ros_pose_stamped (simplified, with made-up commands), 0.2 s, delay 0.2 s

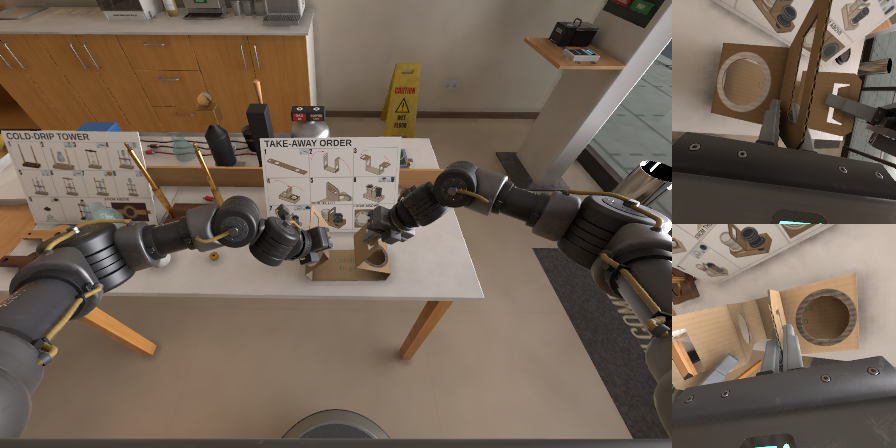R 584 -87 131, 21 49 -85, 1 -87 -50, 1. L 548 28 145, 49 -44 -76, 0 -86 50, 12. Base. Head 0 50. Camera 126 1 733, 64 0 -76, 0 -100 0
right_pose: {position: {x: 0.5845, y: -0.0867, z: 0.1307}, orientation: {x: -0.960, y: 0.022, z: -0.103, w: 0.258}}
right_gripper: {position: 0.0014}
left_pose: {position: {x: 0.5476, y: 0.0277, z: 0.1451}, orientation: {x: 0.934, y: 0.067, z: 0.243, w: 0.251}}
left_gripper: {position: 0.0116}
base: {forward: 0.0000, left: 0.0000, turn_left: 0.000}
head: {pan: 0.000, tilt: 0.871}

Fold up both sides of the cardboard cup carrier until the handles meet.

right_pose: {position: {x: 0.5854, y: -0.0867, z: 0.1302}, orientation: {x: -0.961, y: 0.022, z: -0.100, w: 0.259}}
right_gripper: {position: 0.0000}
left_pose: {position: {x: 0.5373, y: 0.0016, z: 0.1255}, orientation: {x: 0.908, y: 0.064, z: 0.335, w: 0.244}}
left_gripper: {position: 0.0379}
base: {forward: 0.0001, left: 0.0000, turn_left: 0.000}
head: {pan: 0.003, tilt: 0.871}
